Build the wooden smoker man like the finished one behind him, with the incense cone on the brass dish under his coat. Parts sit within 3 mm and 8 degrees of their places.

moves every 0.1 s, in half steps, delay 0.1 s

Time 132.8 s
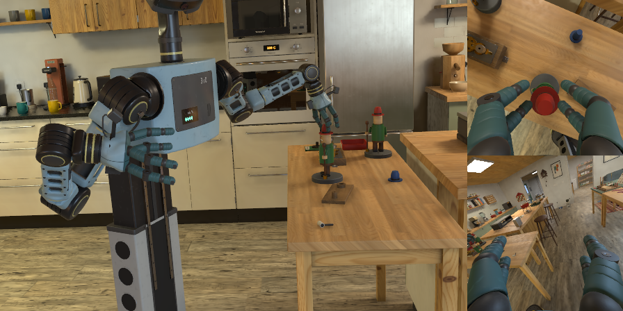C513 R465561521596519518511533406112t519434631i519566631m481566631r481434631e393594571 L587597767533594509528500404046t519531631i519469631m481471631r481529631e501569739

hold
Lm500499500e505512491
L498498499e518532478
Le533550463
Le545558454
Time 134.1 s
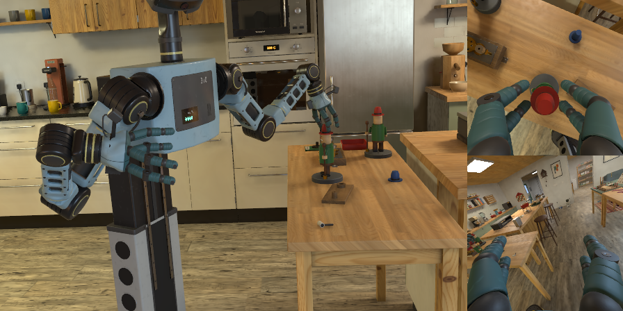C513 R465561521596519518511533406112t519434631i519566631m481566631r481434631e393594571 L587597767534594509528499404046t519531631i519469631m481469631r481531631e520585720

hold
hold
L498482499
L498466499
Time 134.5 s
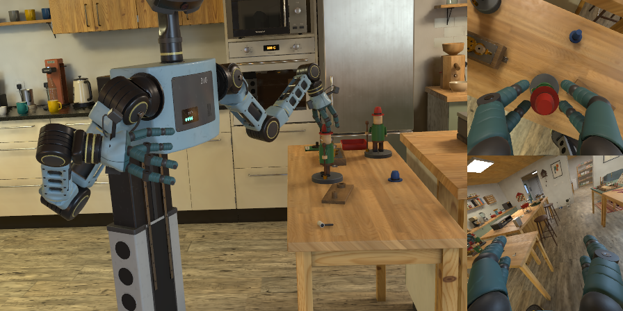C513 R465561521596519518511533406112t519434631i519566631m481566631r481434631e393594571 L587597767533594509528499404046t519531631i519469631m481469631r481531631e522586718

L498448499
L497444495
L494448482500504500500e498482519
L491460464503510503500e465488533
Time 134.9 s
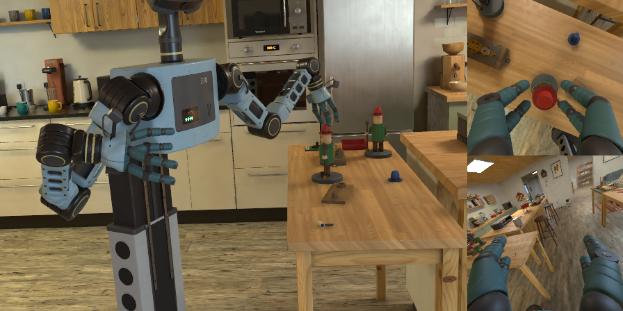C513 R465561521596519518511533406112t519434631i519566631m481566631r481434631e393594571 L587590767533594509528499404046t519531631i519469631m481469631r481531631e524583720

L484474435507522504500e433494546
L477490406511538509500e418496546
L470506385515558513500e419498539
L468518378519576518500e429492533
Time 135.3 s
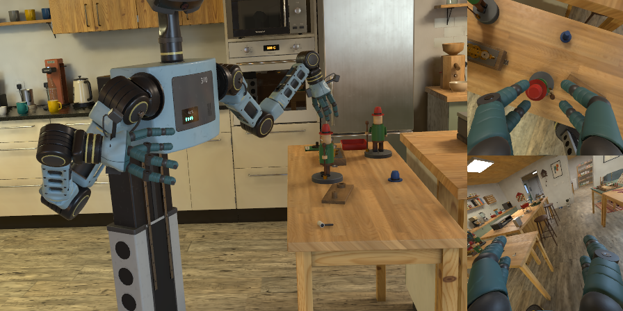C513 R465561521596519518511533406112t519434631i519566631m481566631r481434631e393594571 L585585758532594510518504402046t519531631i519469631m481469631r481531631e516582726

L470526379519586521500e435482535
L471530381519590521500e446474534
L471534381516592521500e463476526
L470536382515592520500e476484517
